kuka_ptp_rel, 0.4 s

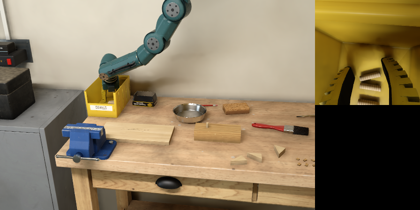R joints 100 7 13 46 -24 -56 72, -200 -384 17, -37 -14 -92, -35 94 0, 54. Torso joints 573. Base. Camera 1429 208 731, -89 -20 -40, -20 98 -4

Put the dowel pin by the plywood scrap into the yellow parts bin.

PTP_REL {A1 -1.52, A2 -9.82, A3 10.26, A4 14.09, A5 2.53, A6 -13.97, A7 -4.71}
GRIP(53.7)
